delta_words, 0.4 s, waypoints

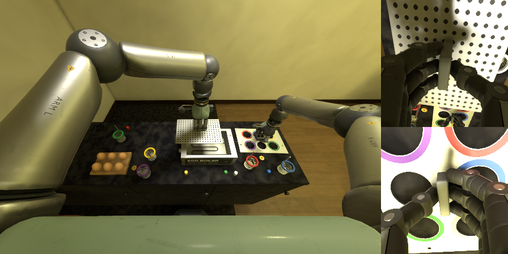R 465 710 462, 1 100 0, 3 0 100, 6, tips 0 -13 144, 23 10 146, 0 10 146, -23 10 146. L 44 505 402, -1 100 -8, -1 8 100, 5, tips 0 13 144, 23 -10 146, 0 -10 146, -23 -9 146. Base. Head 0 52. Camera 1613, 0 79 62, 100 0 0

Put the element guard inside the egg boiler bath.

R up 1 tipaway 0 close 6t500532480i500482491m500482491r500482491 L right 51 down 39 near 16 tipnear 1 cw 1 close 5t500470480i500518492m500518492r500520490 B500500500 E499500
